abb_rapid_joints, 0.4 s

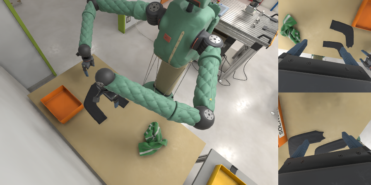R joints 68 72 -81 118 79 -80 108, 648 -411 946, 2 3 -100, -88 -46 -4, 110. L joints 89 27 -77 95 -90 102 -112, 797 11 1187, 0 0 -100, 0 -100 0, 110. Torso joints 749. Base. Camera 1015 335 1924, -44 -27 -86, -66 74 10
T_ROB_R: MoveAbsJ [68.2,71.7,-80.6,117.5,78.6,-80.5,108.2], vmax, fine, tool0;
T_ROB_R: g_MoveTo 110.0;
T_ROB_L: MoveAbsJ [88.7,26.8,-77.2,95.2,-90.4,102.1,-111.8], vmax, fine, tool0;
T_ROB_L: g_MoveTo 110.0;
Set_torso [748.9];
Set_base [0.0,0.0,0.0];

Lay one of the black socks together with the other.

T_ROB_R: MoveAbsJ [70.4,70.8,-82.9,117.9,78.0,-80.5,110.4], vmax, fine, tool0;
